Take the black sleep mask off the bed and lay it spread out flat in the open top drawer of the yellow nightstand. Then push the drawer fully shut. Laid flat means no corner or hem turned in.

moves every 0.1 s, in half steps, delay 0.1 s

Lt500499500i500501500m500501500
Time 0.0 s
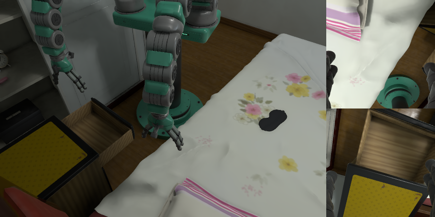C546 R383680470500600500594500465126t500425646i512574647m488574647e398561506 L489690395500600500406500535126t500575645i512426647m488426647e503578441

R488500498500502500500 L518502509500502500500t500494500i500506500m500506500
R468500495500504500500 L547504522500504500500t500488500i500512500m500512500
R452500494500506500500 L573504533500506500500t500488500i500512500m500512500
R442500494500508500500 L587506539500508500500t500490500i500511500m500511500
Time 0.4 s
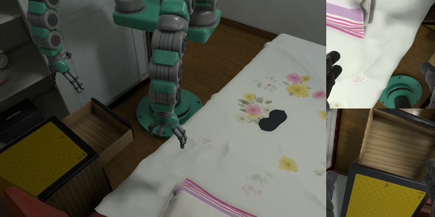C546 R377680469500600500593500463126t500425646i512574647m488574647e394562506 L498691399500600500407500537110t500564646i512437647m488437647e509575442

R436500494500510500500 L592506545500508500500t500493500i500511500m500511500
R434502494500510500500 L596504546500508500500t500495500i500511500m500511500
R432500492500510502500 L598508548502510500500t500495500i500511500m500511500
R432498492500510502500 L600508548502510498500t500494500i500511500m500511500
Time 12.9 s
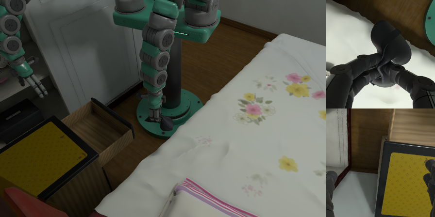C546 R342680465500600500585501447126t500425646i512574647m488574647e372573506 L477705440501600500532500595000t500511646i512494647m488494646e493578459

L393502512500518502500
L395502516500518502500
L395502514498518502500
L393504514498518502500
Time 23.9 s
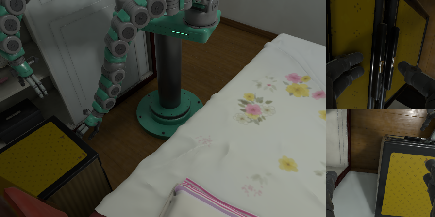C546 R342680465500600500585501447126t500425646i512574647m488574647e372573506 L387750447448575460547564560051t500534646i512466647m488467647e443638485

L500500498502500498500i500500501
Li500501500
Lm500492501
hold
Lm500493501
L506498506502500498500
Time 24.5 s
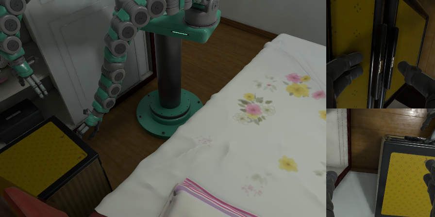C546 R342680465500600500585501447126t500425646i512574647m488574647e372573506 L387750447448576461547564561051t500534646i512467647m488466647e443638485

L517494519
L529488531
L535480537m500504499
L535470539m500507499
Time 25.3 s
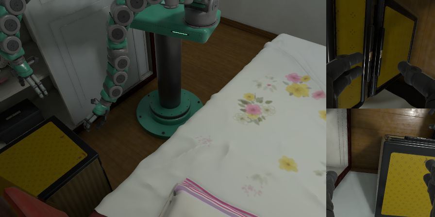C546 R342680465500600501585501447126t500425646i512574647m488574647e372573506 L398740459448576461548563561051t500534646i512467647m488466647e442624498

L517472519
L510480510
L500490504
hold
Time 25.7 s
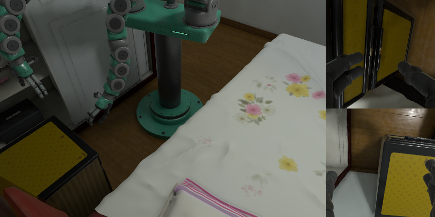C546 R342680465500600500585501447126t500425646i512574647m488574647e372573506 L401735462449577461548563561051t500534646i512467647m488467647e442620502

L500500500
hold
hold
hold
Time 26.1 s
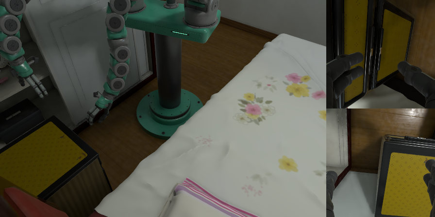C546 R342680465500600500585501447126t500425646i512574647m488574647e372573506 L401735462449577461548563561051t500534646i512467647m488467647e442620503

hold
hold
hold
hold
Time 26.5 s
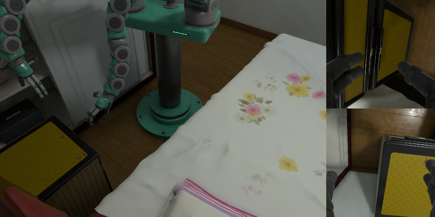C546 R342680465500600500585501447126t500425646i512574647m488574647e372573506 L401735462449577461548563561051t500534646i512467647m488467647e442620503

done
